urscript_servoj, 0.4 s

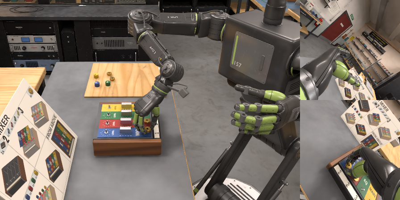R joints 94 36 -107 120 48 -77 98, 462 -103 92, -1 2 -100, 100 -8 -1, 17, tips 15 31 124, 24 62 125, 6 63 125, -10 43 56, -22 42 51. L joints 22 28 19 138 43 -62 92, 469 256 419, 63 -77 9, -76 -64 -13, 96, tips 15 12 123, 21 -106 124, 4 -106 125, -13 -107 122, -28 -104 102. Torso joints 453. Base. Camera 951 599 782, -48 -68 -55, -82 57 2
servoj([1.6384, 0.6339, -1.8717, 2.0951, 0.8323, -1.3424, 1.7138]) # right
rq_move(210) # right
set_thumb([0.015, 0.031, 0.124]) # right
set_index([0.024, 0.062, 0.125]) # right
set_middle([0.006, 0.063, 0.125]) # right
set_ring([-0.010, 0.043, 0.056]) # right
set_little([-0.022, 0.042, 0.051]) # right
servoj([0.3868, 0.4856, 0.3330, 2.4051, 0.7502, -1.0799, 1.6061]) # left
rq_move(0) # left
set_thumb([0.015, 0.012, 0.123]) # left
set_index([0.021, -0.106, 0.124]) # left
set_middle([0.004, -0.106, 0.125]) # left
set_ring([-0.013, -0.107, 0.122]) # left
set_little([-0.028, -0.104, 0.102]) # left
set_torso([0.453])
set_base([0.000, 0.000, 0.0000])

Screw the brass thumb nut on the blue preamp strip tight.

servoj([1.6078, 0.3596, -1.8349, 1.8516, 1.1087, -1.7989, 2.4137]) # right
rq_move(250) # right
set_thumb([0.017, 0.042, 0.121]) # right
set_index([0.023, 0.057, 0.124]) # right
set_middle([0.006, 0.057, 0.123]) # right
set_little([-0.021, 0.042, 0.051]) # right
servoj([0.3677, 0.4839, 0.3341, 2.4055, 0.7498, -1.0632, 1.5996]) # left
set_torso([0.458])
set_base([0.000, 0.000, -0.0002])
